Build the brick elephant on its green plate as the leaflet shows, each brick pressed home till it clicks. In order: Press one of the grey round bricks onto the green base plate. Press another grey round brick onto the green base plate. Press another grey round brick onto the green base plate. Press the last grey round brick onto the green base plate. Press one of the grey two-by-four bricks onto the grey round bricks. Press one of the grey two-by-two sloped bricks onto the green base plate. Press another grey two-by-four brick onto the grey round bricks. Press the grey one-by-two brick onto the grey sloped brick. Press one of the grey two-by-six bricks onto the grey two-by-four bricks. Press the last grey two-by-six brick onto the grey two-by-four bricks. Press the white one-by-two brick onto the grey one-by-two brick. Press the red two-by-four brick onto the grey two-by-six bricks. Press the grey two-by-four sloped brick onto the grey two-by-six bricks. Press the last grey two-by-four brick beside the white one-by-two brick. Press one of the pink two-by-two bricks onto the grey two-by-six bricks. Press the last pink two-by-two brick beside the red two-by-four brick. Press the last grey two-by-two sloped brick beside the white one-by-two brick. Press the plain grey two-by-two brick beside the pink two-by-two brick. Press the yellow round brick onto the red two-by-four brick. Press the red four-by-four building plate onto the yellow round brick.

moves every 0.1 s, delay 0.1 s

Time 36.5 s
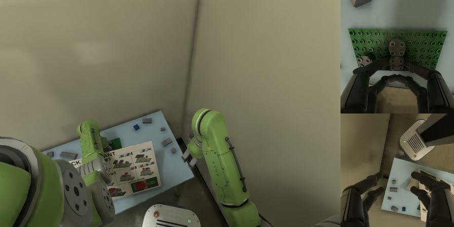C554 R529656309500600500425500434060t518462646i518537647m482537647r482462647e553618241 L403727341502600493592501539025t519519645i518478646m482495641r482505641e438635285

L502506496
L501502497
L501500498
L501499498
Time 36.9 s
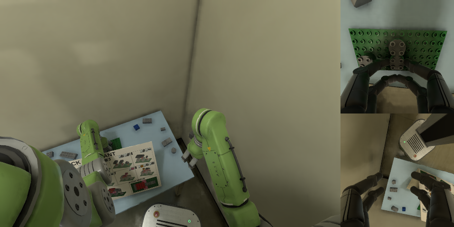C554 R529656309500600500425500434060t518462646i518537647m482537647r482462647e553618240 L404726340502600493592501539025t519519646i518479646m482495641r482505641e439635284

L501499498
hold
hold
hold
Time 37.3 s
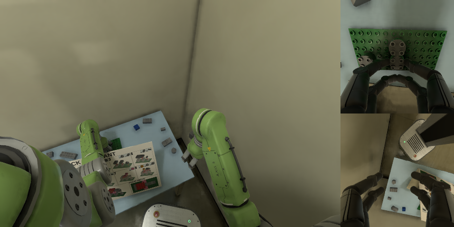C554 R529655309500600500425500434060t518462646i518537647m482537647r482462647e553618240 L404726340502600492592501539025t519519646i518479646m482495641r482505641e439635284

Lt500479491i500530487m500516491r500484491
L500499500500499500500t500493498i500511497m500506498r500494498
Lt500501500i500500501m500499500r500501500
L500499499500500500500t500501500i500499500m500499500
Lt500501499i500499499m500499499r500501499
